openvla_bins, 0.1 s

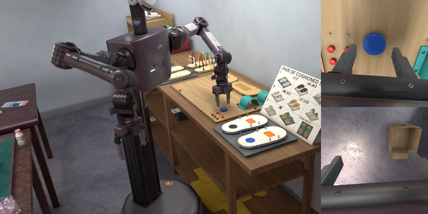R -107 162 1318, 12 90 42, 64 -40 66, 110. L 381 -23 2068, 13 90 42, 93 -26 27, 59. Base. Camera 953, -13 -90 -42

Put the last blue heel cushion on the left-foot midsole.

128 128 128 128 128 128 255 129 133 130 128 128 129 138 128 128 128
